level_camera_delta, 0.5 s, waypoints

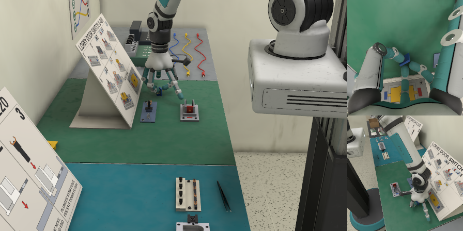R -43 603 1491, 0 100 -1, -93 0 -38, 18, tips 0 -17 133, 111 -36 131, 10 14 133, -10 14 133, -112 -37 130. Camera 1442, 1 43 90, 100 -1 0

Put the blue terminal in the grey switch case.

R500500500500500500482t500509500i501499499m495493500r505493500l499500500
